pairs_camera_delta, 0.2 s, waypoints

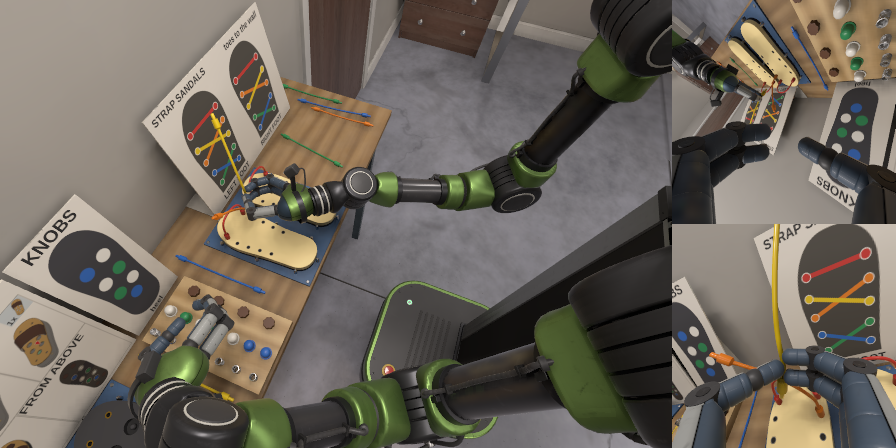R -191 -61 736, -96 -16 22, 27 -67 70, 0, tips 0 -9 130, 12 7 131, -12 7 131. L -211 131 520, -12 -49 86, -87 48 15, 26, tips 0 22 130, 12 -21 131, -12 -21 131. Base. Camera 1586, 3 -49 -87

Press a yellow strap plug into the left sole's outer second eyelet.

R: position x=+3 y=+38 z=+5 rotation rx=+5.2 ry=+3.3 rz=+11.5 grip=+1 thumb thumb_x=+0 thumb_y=+4 thumb_z=-2 index index_x=+0 index_y=-4 index_z=-2 middle middle_x=+0 middle_y=-3 middle_z=-1 | L: position x=-1 y=-5 z=-16 rotation rx=+0.2 ry=-1.3 rz=+0.2 grip=+1 thumb thumb_x=+0 thumb_y=+0 thumb_z=+0 index index_x=+0 index_y=+0 index_z=+0 middle middle_x=+0 middle_y=+0 middle_z=+0 | base forward=+0 left=+0 turn_left=+0.0
